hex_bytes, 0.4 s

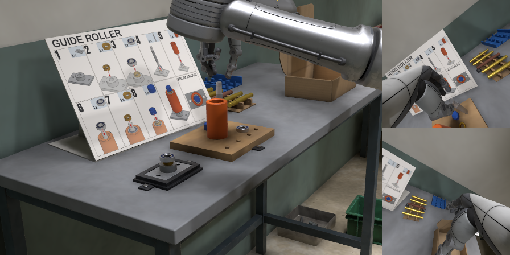R 285 121 1504, 0 100 0, -57 0 82, 104, tips 9 -10 133, 25 112 135, 7 113 135, -11 113 131. L 61 289 1324, -5 100 3, 84 5 -55, 29, tips 15 -28 134, 26 -74 135, 7 -73 135, -11 -44 71. Camera 446, -1 31 95, 100 4 0

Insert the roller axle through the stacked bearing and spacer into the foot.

7FB8018018008008000008008008008008008008008008008008008007F3818946800800800B84800800800800800800800800800800800800
